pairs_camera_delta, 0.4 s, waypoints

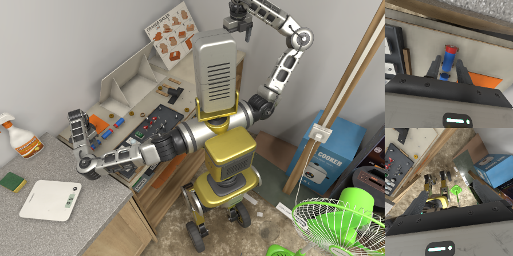R 192 -377 1114, 6 62 78, 90 -37 23, 110. L -513 78 1304, 6 62 78, -82 -42 39, 37. Base. Camera 1088, -6 -62 -78

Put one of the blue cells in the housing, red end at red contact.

R: position x=+0 y=+0 z=+0 | L: position x=+1 y=+11 z=+14 rotation rx=+0.1 ry=-0.1 rz=+0.0
